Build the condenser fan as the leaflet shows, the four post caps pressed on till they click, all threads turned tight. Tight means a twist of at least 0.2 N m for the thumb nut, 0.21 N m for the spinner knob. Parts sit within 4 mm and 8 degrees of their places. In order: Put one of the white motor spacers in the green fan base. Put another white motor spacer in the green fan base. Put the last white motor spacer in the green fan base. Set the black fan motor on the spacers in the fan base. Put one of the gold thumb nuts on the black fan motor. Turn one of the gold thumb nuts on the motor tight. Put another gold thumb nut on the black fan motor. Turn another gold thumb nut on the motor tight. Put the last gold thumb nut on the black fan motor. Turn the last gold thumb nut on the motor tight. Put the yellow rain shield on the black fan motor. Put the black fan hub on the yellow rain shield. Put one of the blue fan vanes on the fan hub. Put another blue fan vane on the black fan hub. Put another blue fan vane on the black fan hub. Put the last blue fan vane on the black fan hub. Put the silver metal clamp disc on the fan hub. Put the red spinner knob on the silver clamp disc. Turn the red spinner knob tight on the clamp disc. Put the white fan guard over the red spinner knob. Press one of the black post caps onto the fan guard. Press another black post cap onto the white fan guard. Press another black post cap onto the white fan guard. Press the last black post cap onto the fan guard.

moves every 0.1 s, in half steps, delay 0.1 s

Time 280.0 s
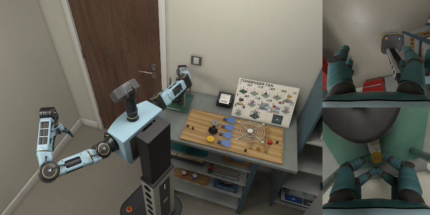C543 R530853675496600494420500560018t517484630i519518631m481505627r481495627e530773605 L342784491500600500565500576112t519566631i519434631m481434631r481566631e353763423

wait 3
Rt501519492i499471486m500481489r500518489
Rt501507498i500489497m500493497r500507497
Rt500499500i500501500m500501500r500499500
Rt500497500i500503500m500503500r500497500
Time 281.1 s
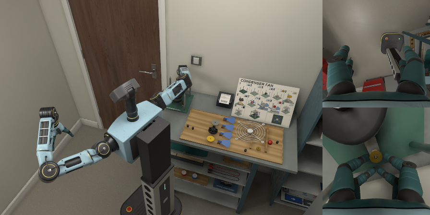C543 R530853675496600495425500566031t517477631i519524631m481513629r481487628e530773605 L342785491500600500565500576112t519566631i519434631m481434631r481566631e353763423

Rt501501500i500498500m500507502r500493502
Rm500504501r500495501
hold
Rm500502500
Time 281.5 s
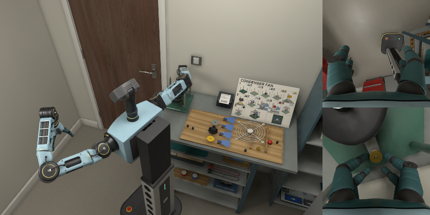C543 R530852675496600495425500566030t518477631i519523631m481522631r481478631e530773605 L342784491500600500565500576112t519566631i519434631m481434631r481566631e353763423

hold
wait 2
Re506512496 Le500498500
hold
R499498497e507520494 Le501498498
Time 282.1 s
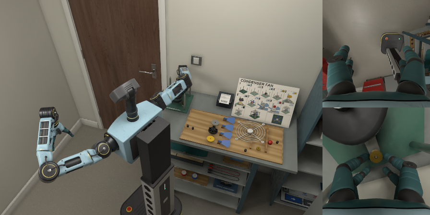C543 R530852675496600495425500566030t518477631i519523631m481523631r481477631e530774604 L342784491500600500565500576112t519566631i519434631m481434631r481566631e353763423

Re507518494 Le497504503
hold
Re504518495 Le497504501
Re502520494
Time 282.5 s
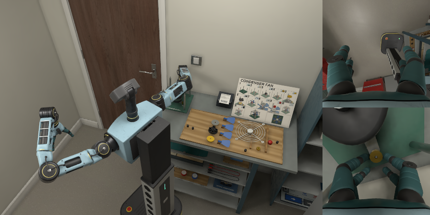C543 R530852675496600495425500566030t518477631i519523631m481523631r481477631e531777604 L342784491500600500565500576112t519566631i519434631m481434631r481566631e353764424

Re503524493
Re503524493
Re502526494
hold
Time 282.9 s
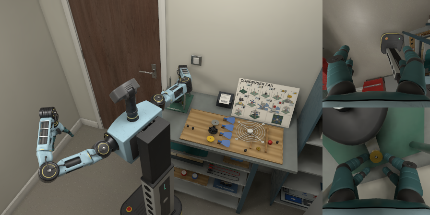C543 R530852675496600495425500566030t518477631i519523631m481523631r481477631e532781603 L342784491500600500565500576112t519566631i519434631m481434631r481566631e353764423

hold
hold
hold
hold
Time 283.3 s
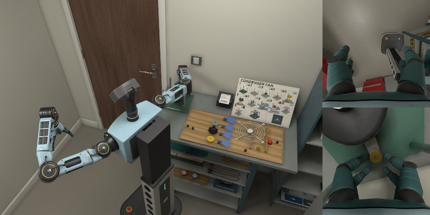C543 R530852675496600495425500566030t518477631i519523631m481523631r481477631e532782602 L342785491500600500565500576112t519566631i519434631m481434631r481566631e353764424

R501480498
R501460498
R501432498
R500412496e509504489
R500396496
